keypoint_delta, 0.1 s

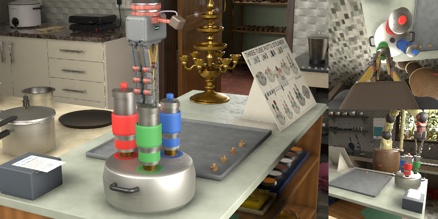R -39 291 1201, 1 100 0, 51 0 86, 16. Base. Camera 571, 0 26 96, 100 1 0

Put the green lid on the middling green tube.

R500501500494500490506500509 B500500500
